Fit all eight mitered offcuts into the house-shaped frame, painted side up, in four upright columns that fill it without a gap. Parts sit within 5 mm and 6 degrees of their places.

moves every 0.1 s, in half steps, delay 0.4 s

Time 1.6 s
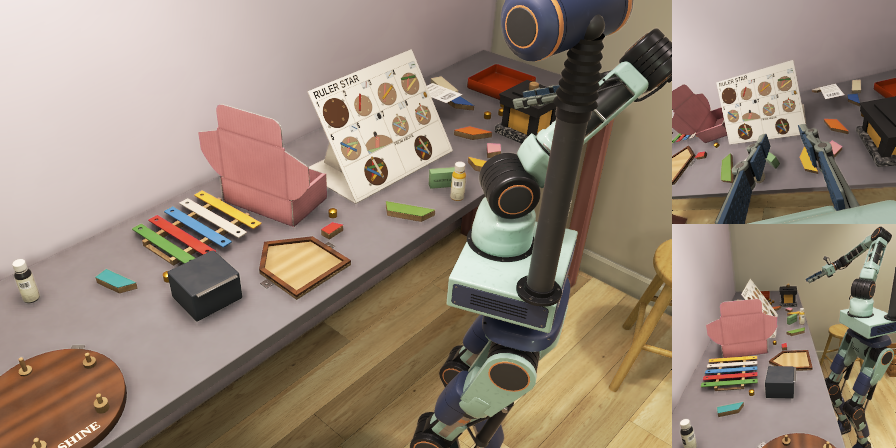C536 R625713683426544551559505581052e652638573

R482568575491494477500e495552579
R475578554491494477500e491542567
R465588524493494479500e493532547
R459588490494494483500e500518520
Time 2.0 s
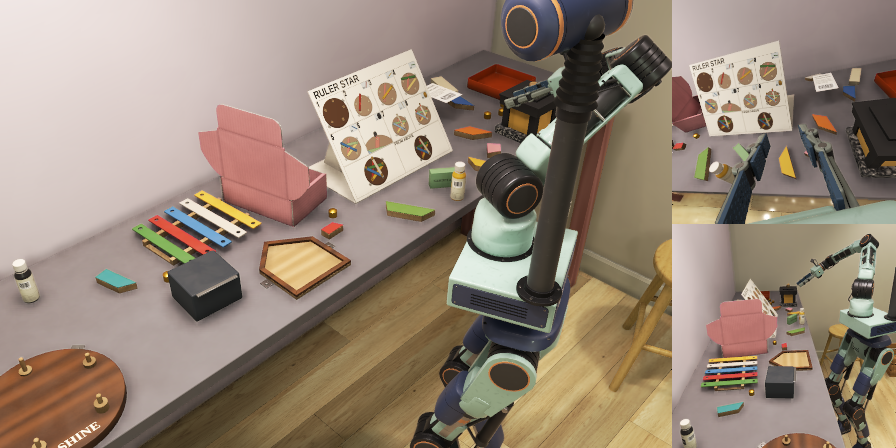C536 R624725705431559542554503584052e655652596

R453584465496496487500e500504503
R459570457497498489500e500494494
R464558454497498492500e501492490
R474542461497498494500
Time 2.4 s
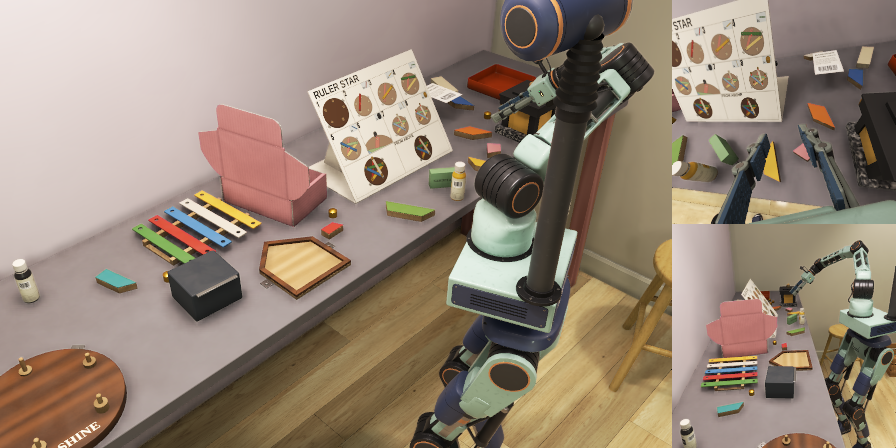C536 R617744711438571534549501587052e654660607

R483530472
R489518483
R494510492
R497504497
